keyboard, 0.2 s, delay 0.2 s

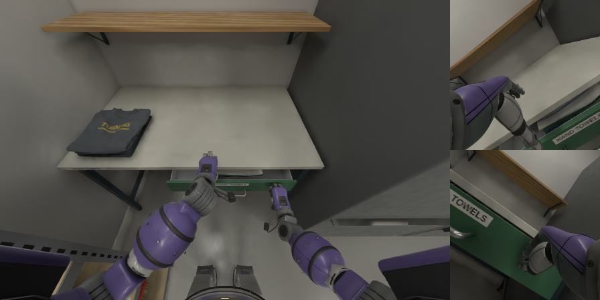R 229 710 310, 0 77 64, 1 -64 77, 0, tips 15 40 124, 21 50 126, 4 46 124, -13 51 122. L -47 524 308, 0 94 34, 0 34 -94, 96, tips 15 12 123, 21 -105 124, 4 -106 125, -12 -107 122. Base. Head 0 52. Camera 1429, 0 78 62, 100 0 0

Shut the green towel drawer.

R> w12 L> x1
